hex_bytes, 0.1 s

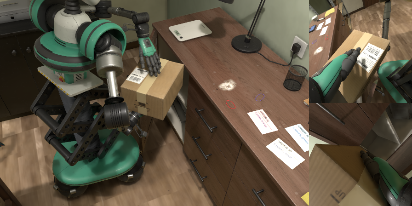R -35 994 1042, 36 -87 34, 56 50 66, 31, tips 56 103 74, 27 144 96, 5 154 102, -17 144 98, -40 122 86. L -91 895 1148, -31 95 6, -58 -23 78, 30, tips 56 -104 74, 27 -144 97, 5 -154 101, -18 -147 95, -40 -123 85. Camera 1764, -2 71 70, 100 3 0

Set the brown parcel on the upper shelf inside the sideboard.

80283C791800800800AD98008008008008008008008097F48008008008008008007E27DD876800800800D83800800800800800800800800800800800800800800800
